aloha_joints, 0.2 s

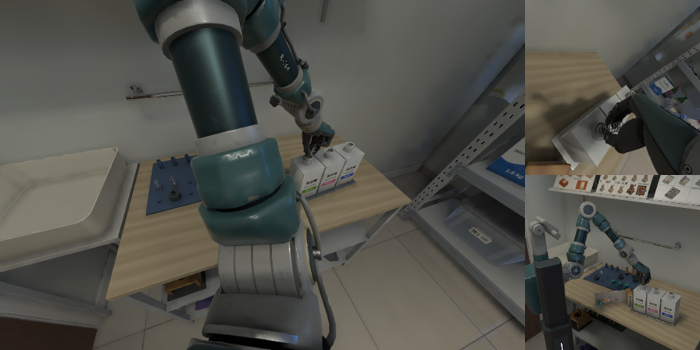R joints 160 22 76 128 -132 -4 -14, -53 -568 207, -3 2 -100, -66 -75 1, 11, tips 14 33 124, 24 60 125, 7 60 126, -11 43 56, -22 41 51. Torso joints 602. Base. Head -84 45. Camera 58 -84 566, 7 -70 -71, -99 -10 0
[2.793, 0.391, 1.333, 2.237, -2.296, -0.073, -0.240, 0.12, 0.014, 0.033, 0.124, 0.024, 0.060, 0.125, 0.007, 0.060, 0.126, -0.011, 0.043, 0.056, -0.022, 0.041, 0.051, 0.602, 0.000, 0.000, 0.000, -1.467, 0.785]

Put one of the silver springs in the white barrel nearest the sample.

[2.788, 0.390, 1.331, 2.235, -2.296, -0.085, -0.240, 0.00, 0.017, 0.042, 0.122, 0.023, 0.057, 0.125, 0.006, 0.054, 0.124, -0.011, 0.043, 0.056, -0.022, 0.041, 0.051, 0.602, 0.000, 0.000, 0.000, -1.467, 0.785]
